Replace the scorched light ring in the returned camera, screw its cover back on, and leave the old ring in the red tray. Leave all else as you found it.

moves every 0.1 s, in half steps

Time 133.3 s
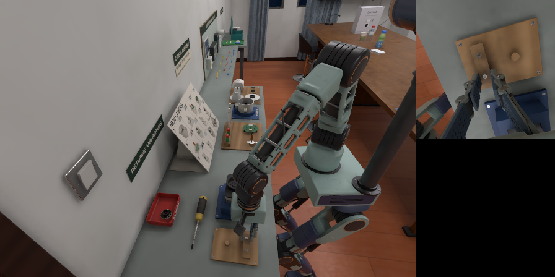C538 R518669341500600500401500516021e575546381

R500500500500500500479
R500500500
hold
hold
hold
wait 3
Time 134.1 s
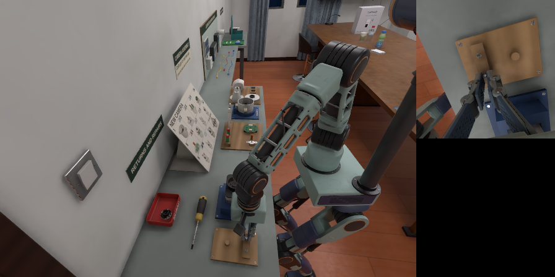C538 R518669341500600500401500516008e575546381

R500484500
R500466502
R500444514
R497428526
R497414532
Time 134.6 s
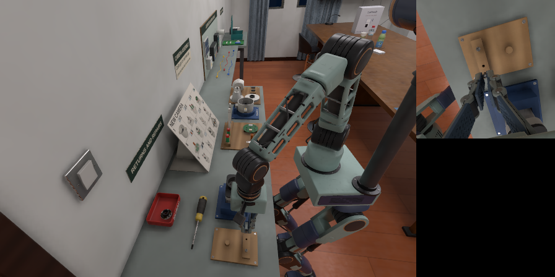C538 R518658344500600500401500516008e580542387

R497410538
R494412548
R494424562
R491452580
R491480594
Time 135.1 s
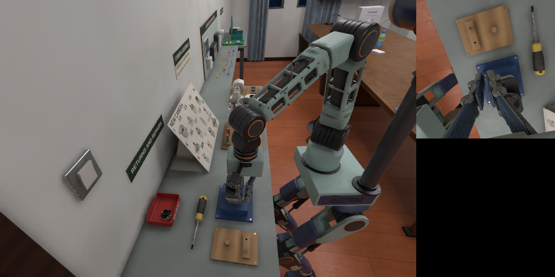C538 R516637360500600500401500516008e588537400

R491496600
R491500602
R491502600
R491508594
R494524566
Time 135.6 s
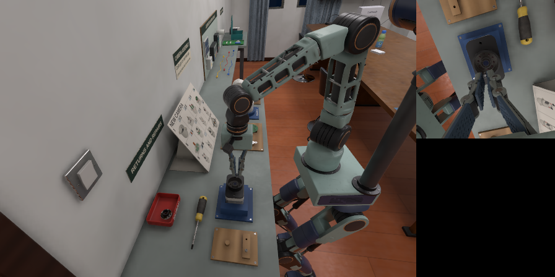C538 R514637387500600500401500516008e592535409

R497536536
R500528512
R500510502
R500500500
hold
hold
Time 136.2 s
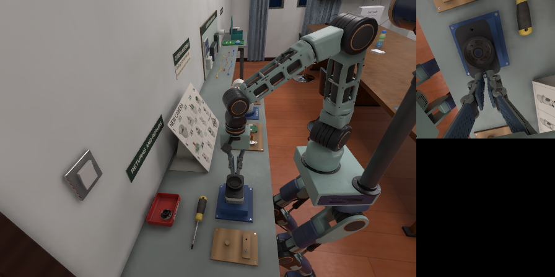C538 R513642392500600500401500516008e591535408

R500504500
R500510500
R500512500
R500512500
R500512500498500500500
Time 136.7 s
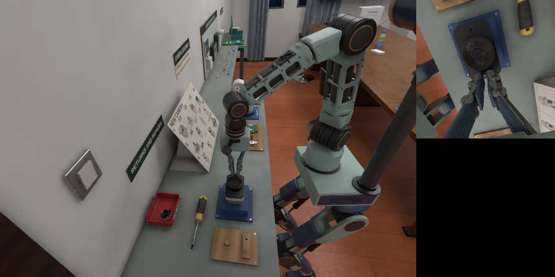C538 R513645391500600500401500516008e590535408

R498510500
R498510502
R500510500
R500506500
R500500500
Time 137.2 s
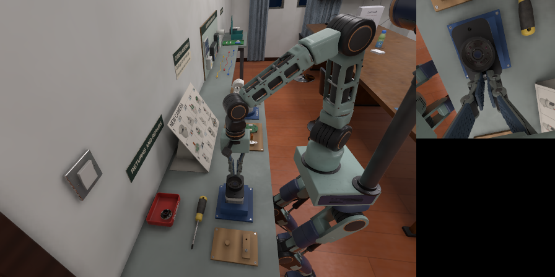C538 R513647392500600499401500516008e589536407

hold
hold
hold
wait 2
R498500500500500500512
hold
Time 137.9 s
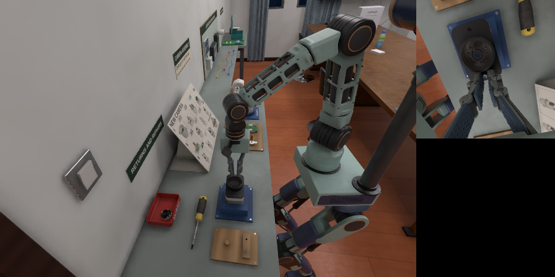C538 R513647392500600500401500516016e589536407

hold
hold
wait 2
R500480500
R500462496
R503458476
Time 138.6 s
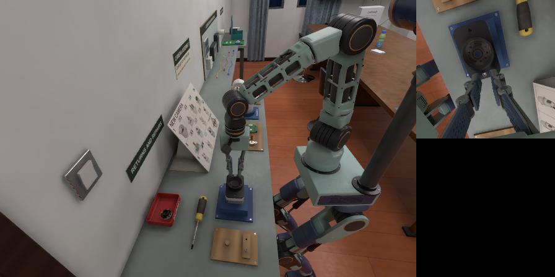C538 R513642391500600499401500516020e591535408

R504466450
R502480424
R503494408
R505502400
R505500402500500500500
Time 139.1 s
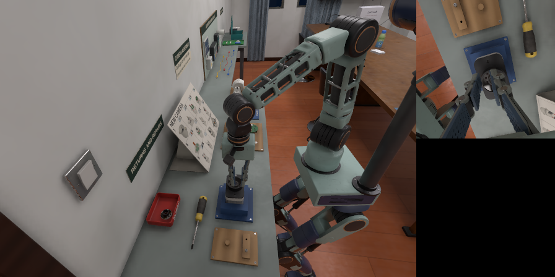C538 R514638371500600500401500516020e589536404

R505500400
R503502400
R503508404
R505516406
R505540418
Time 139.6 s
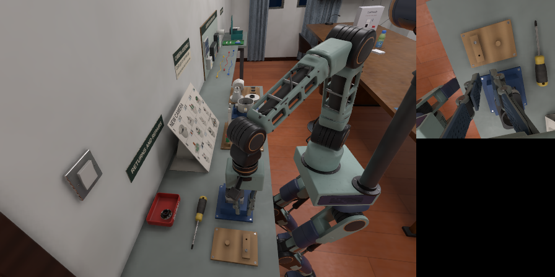C538 R515640344500600500401500516020e583540392

R502562432
R502578444
R502582454
R501572472
R500554488
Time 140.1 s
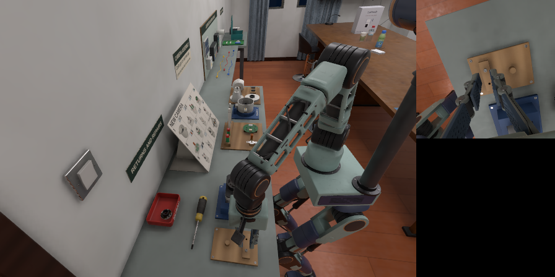C538 R516659330500600500401500516020e575546380

R502530498
hold
R500500500
hold
R500502500
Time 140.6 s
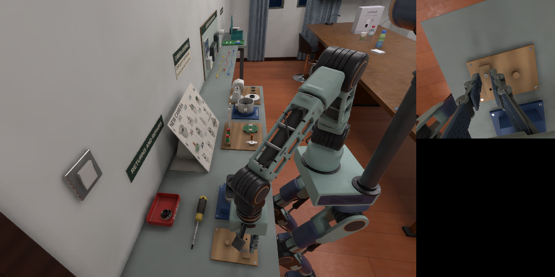C538 R516663330500600499401500516020e574547378

R500514500
R500526500502500500500
R500528500
R500522500
hold
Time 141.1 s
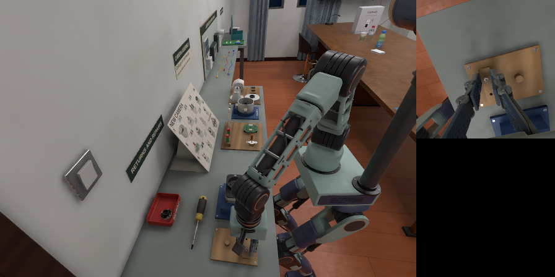C538 R516669330500600500401500516020e572549376

R500504500
hold
R500500500500500500480
hold
hold
hold
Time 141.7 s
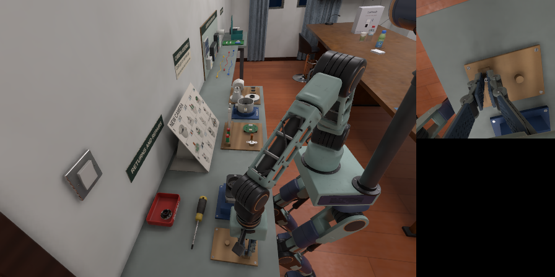C538 R516669330500600500401500516008e572549376

hold
hold
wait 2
R500484500
R500466502
R498448514
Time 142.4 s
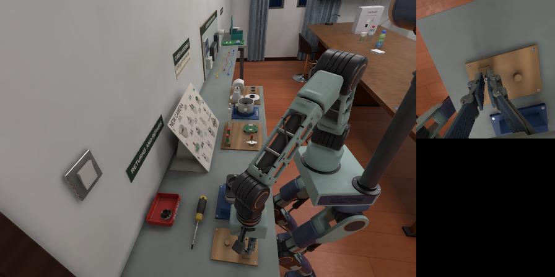C538 R516665330500600500401500516008e573548377

R495434526500500500500
R495422534
R495418540
R492422550
R490436562
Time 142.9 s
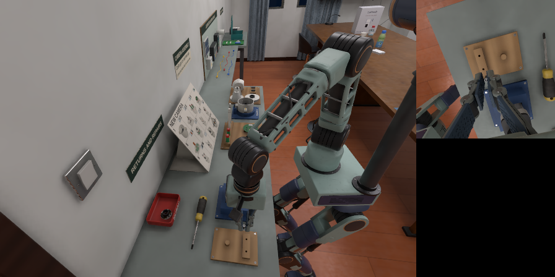C538 R515645340499600500401499516008e580541388

R488460576
R487484588
R485496594
R487500588
R490510568
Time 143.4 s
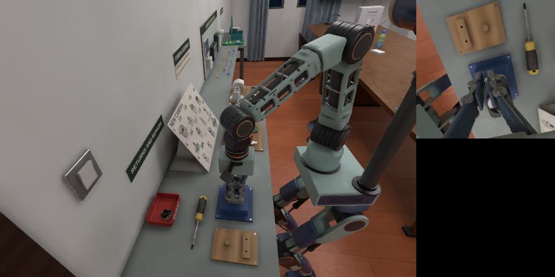C538 R511639363500600500401500516008e585538399

R493520540
R495514518
R500504506500500500500
hold
hold
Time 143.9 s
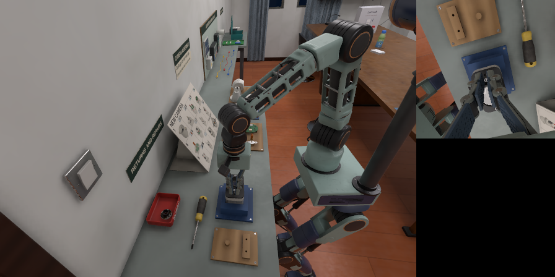C538 R510642368500600500401500516008e584537400

R500502498
R500506498
R500510500
R500510500
R502510500
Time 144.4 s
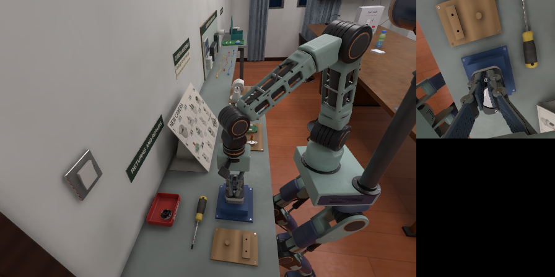C538 R510644368500600500401500516008e584538400

R502512500
R500500500
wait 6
R500502498
R500504498
R500506500
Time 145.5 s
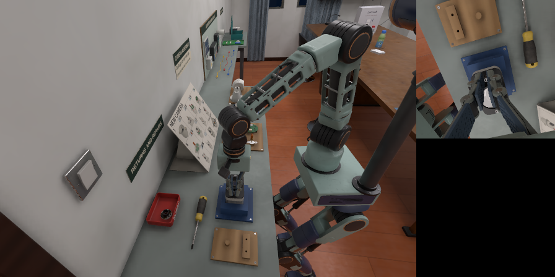C538 R510644368500600500401500516008e584538400

hold
R500504500
R500504498
hold
R500504500
R498504500
R500504502
hold
R502504500
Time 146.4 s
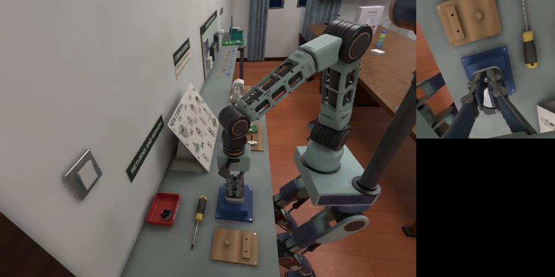C538 R510644368500600500401500516008e584538400

R504504500
hold
R502504498
R500502498
R500502500
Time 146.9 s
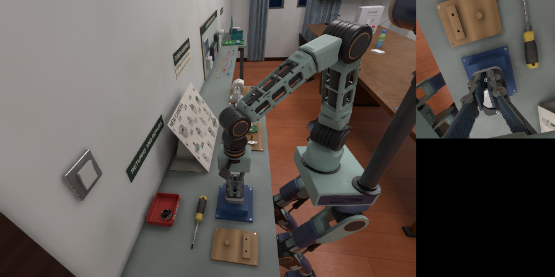C538 R511644368500600500401500516008e584538400

R500504500
R500504500
R500504500
R500504500
R500506500
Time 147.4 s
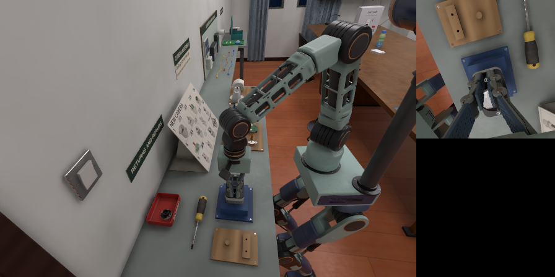C538 R510645368500600500401500516008e583538399

hold
R500504500
R500504500
R502504500
R500504500500500500500
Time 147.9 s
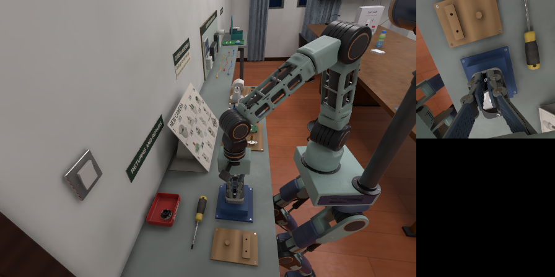C538 R510647368500600500401500516008e583538399

R502504500
R500506500
R500508500
hold
R500506500
hold
R500504500
hold
R500500500
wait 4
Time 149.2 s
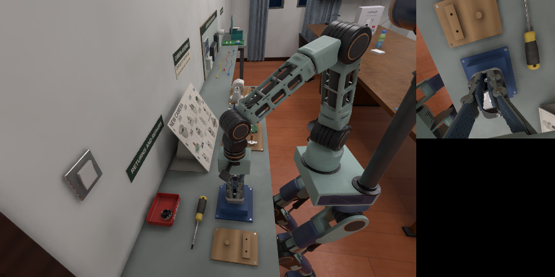C538 R510647368500600500401500516008e583538399

R500500500500500500512
hold
hold
hold
hold
hold
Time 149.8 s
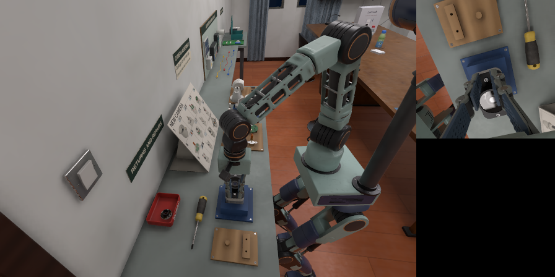C538 R510647368500600500401500516020e583538399

R500486500
R496470502498500500530
R476466509488500502500
R449470516476500503500
R433476522468500505500
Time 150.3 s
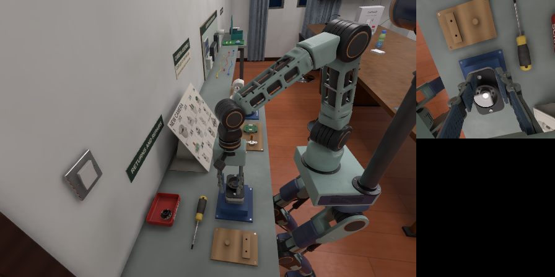C538 R505640370499600491401500516047e583538402

R427484526464500507500
R427498526464500507500
R431514524464500507500
R441536518464500507500
R449556516464500507500
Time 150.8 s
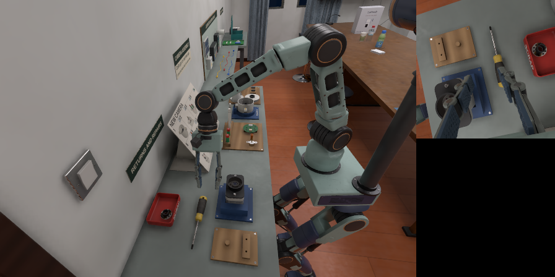C538 R487642376494591459401500515050e571541405

R459568515464500507500
R466570513466502507500
R476566509476502505500
R486556504486500504500
R496532500494500502500
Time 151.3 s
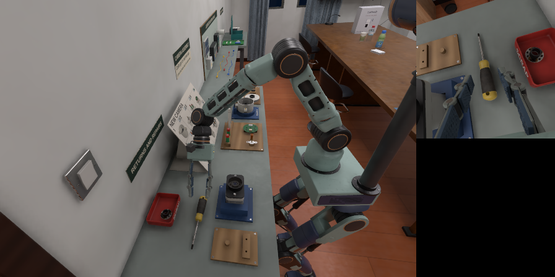C538 R478659379490577437401500516050e553550412

hold
hold
hold
R506520500500504500500
R510538502500506500500
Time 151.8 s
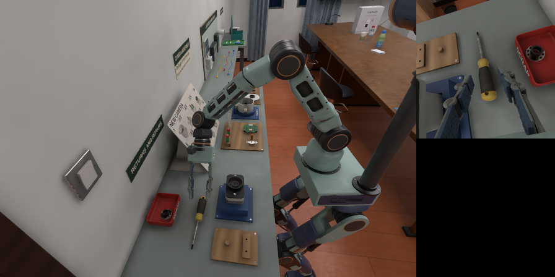C538 R479662379489577437401500517050e552551412

R508540500500504500500
R504536500
R504534500500502500500
R500530500
R500516500
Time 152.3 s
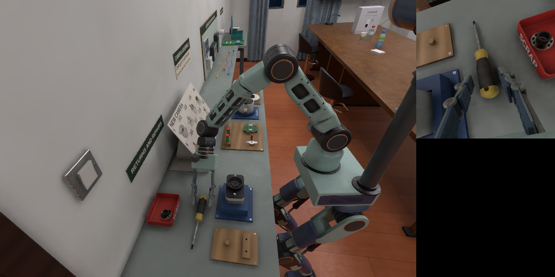C538 R480672379488576437402500519050e548554413

hold
R500500502
R500500500500500500460
R500500500500500500460
R500500500500500500460
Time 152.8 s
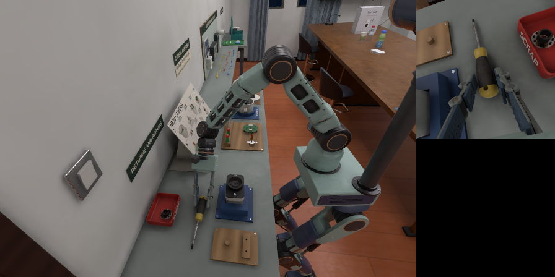C538 R480672379487576437402500519033e548555413

R500500500500500500463
hold
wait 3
R500478500
R494456502502500500500
R472442505508500500500
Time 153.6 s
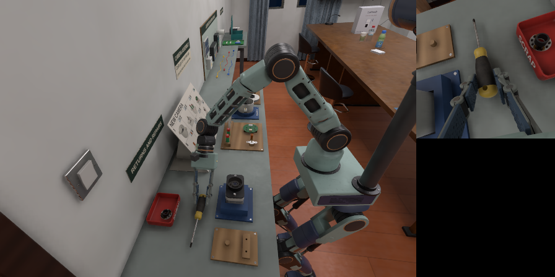C538 R480668379487577437402500519033e550552412

R446438510512498498500
R430434514516498497500
R429430524518500497500
R456432547522500497500
R492440572524500497500
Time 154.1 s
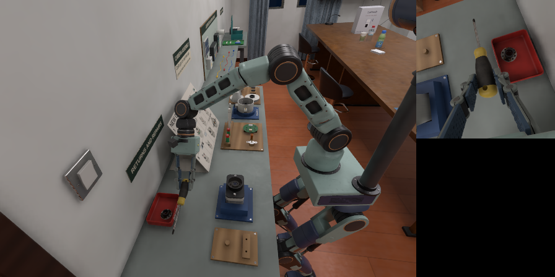C538 R464650386491587451402500518033e550553408

R529456585522500497500
R553472588520498497500
R565482588518498497500
R567484588518498497500
R569486588518498495500
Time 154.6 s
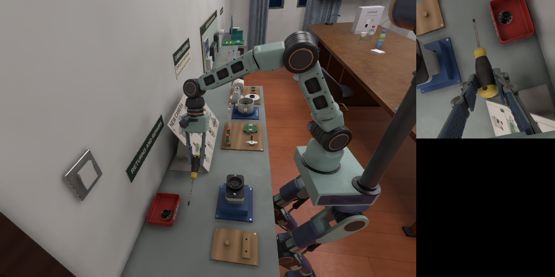C538 R477642409493595468402498518033e562545411

R569486588518500495500
R567486586518500495500
R571484584518498495500
R584488567518498495500
R597492545520498495500
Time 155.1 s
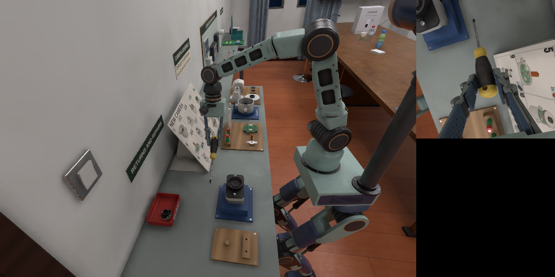C538 R497638432497599485401499517033e577539414

R603494517522498495500
R604500493520498495500
R575510468514498496500
R540516451508498496500
R512506442
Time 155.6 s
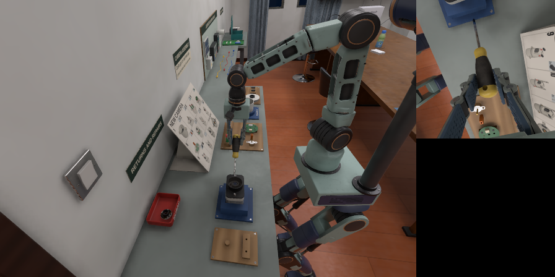C538 R518639429499600500401499516033e598534416

R498490442
R492472444
R490464438
R490464434
R488466434
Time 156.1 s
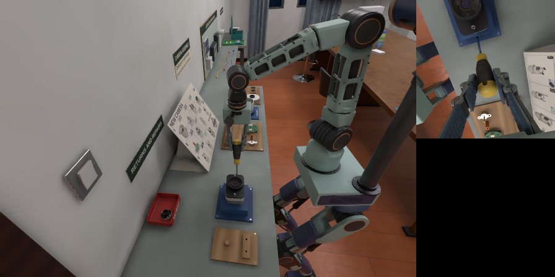C538 R516632412500600501401500516032e600534415

R488474436
R490480438
R490484444
R491488456
R498482486
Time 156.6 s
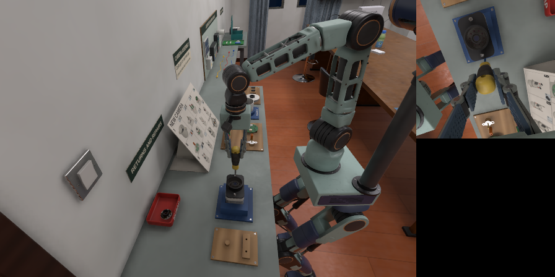C538 R514627397500600501401500516032e597534413

R504468514
R503444524
R501424518498500500500
R502410514
R504414512
